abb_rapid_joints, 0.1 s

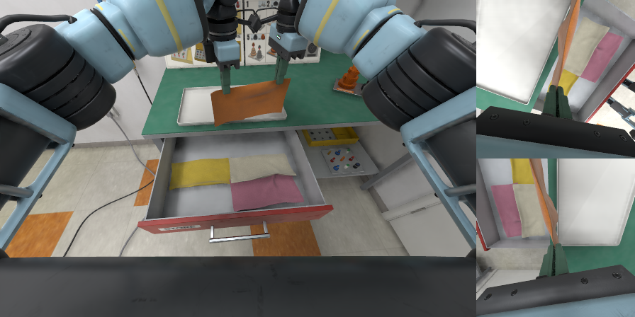R joints 127 3 -73 33 78 -105 -79, 679 -123 991, 0 -1 -100, 95 31 -1, 2. L joints 129 2 -80 49 89 -103 -25, 628 34 991, 0 0 -100, -95 -30 0, 2. Torso joints 349. Base. Head 0 54. Camera 206 0 1240, 58 0 -81, 0 -100 0
T_ROB_R: MoveAbsJ [127.4,3.1,-72.5,32.7,78.0,-105.2,-78.8], vmax, fine, tool0;
T_ROB_R: g_MoveTo 2.3;
T_ROB_L: MoveAbsJ [128.7,2.1,-79.5,49.0,89.0,-103.1,-24.9], vmax, fine, tool0;
T_ROB_L: g_MoveTo 2.4;
Set_torso [349.2];
Set_base [0.0,0.0,0.0];
Set_head [-0.1,54.4];

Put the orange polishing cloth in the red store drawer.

T_ROB_R: MoveAbsJ [127.3,3.4,-72.5,33.1,78.1,-105.3,-78.7], vmax, fine, tool0;
T_ROB_R: g_MoveTo 5.1;
T_ROB_L: MoveAbsJ [128.8,2.0,-79.5,49.0,89.0,-103.2,-24.8], vmax, fine, tool0;
T_ROB_L: g_MoveTo 5.2;
Set_base [-8.4,23.8,0.6];
